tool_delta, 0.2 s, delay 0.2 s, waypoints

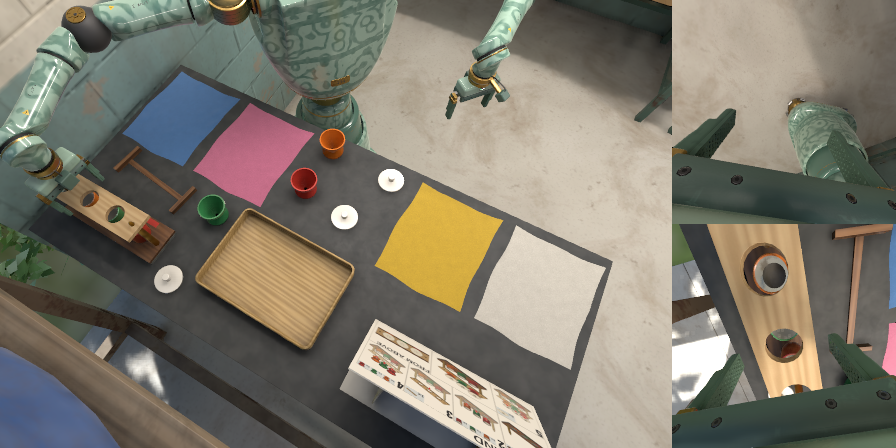R -653 851 449, 0 100 -1, 50 1 87, 101. L 372 949 775, 0 100 0, -93 0 -36, 110. Base. Camera 1035, -2 92 39, 100 2 0

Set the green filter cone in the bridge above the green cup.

R500501485500500500500 L501500501 B500500500
